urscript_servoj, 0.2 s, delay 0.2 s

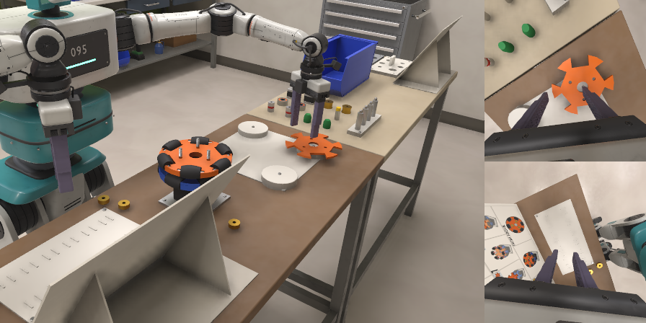R joints 105 62 -82 119 -73 105 4, 370 -266 1053, 0 0 -100, -82 57 0, 38. L joints 101 53 -111 54 -77 84 -118, 549 501 924, 0 0 -100, 89 -46 0, 87. Torso joints 358. Base. Camera 1008 -764 1520, -41 78 -48, 87 49 6
servoj([1.8323, 1.0780, -1.4273, 2.0730, -1.2758, 1.8333, 0.0742]) # right
rq_move(180) # right
servoj([1.7560, 0.9193, -1.9448, 0.9364, -1.3444, 1.4587, -2.0629]) # left
rq_move(82) # left
set_torso([0.358])
set_base([0.000, 0.000, 0.0000])

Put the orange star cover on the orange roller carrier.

servoj([1.8329, 1.0774, -1.4275, 2.0730, -1.2756, 1.8333, 0.0752]) # right
servoj([1.7023, 0.9071, -1.9412, 0.9112, -1.3405, 1.4122, -2.0749]) # left
set_base([0.000, 0.000, -0.0004])
